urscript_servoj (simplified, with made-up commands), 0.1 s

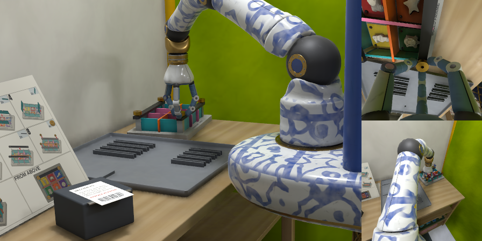R joints 24 58 -23 62 22 64 149, 554 -339 881, 0 1 -100, -96 27 0, 25, tips 0 -21 147, 20 10 147, -15 10 146. Torso joints 536. Base. Camera -246 1245 1286, 44 -87 -24, -90 -44 -4
servoj([0.4204, 1.0132, -0.3956, 1.0900, 0.3891, 1.1147, 2.5978])
rq_move(210)
set_thumb([0.000, -0.021, 0.147])
set_index([0.020, 0.010, 0.147])
set_middle([-0.015, 0.010, 0.146])
set_torso([0.536])
set_base([0.000, 0.000, 0.0000])

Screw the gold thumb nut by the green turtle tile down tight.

servoj([0.4211, 1.0130, -0.3927, 1.0934, 0.3880, 1.1134, 2.5922])
rq_move(202)
set_thumb([0.000, -0.024, 0.146])
set_index([0.021, 0.011, 0.146])
set_middle([-0.018, 0.011, 0.145])
set_base([0.000, 0.000, -0.0003])
